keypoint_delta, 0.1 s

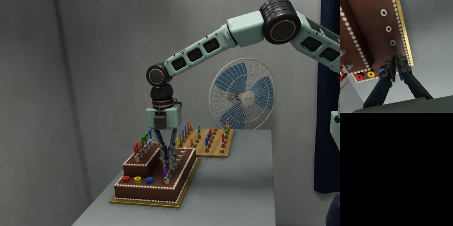R -41 429 960, 0 100 -1, 96 0 -28, 6. Base. Camera 539, -2 27 96, 100 8 0

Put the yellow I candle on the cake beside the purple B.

R500500500483500505517500495
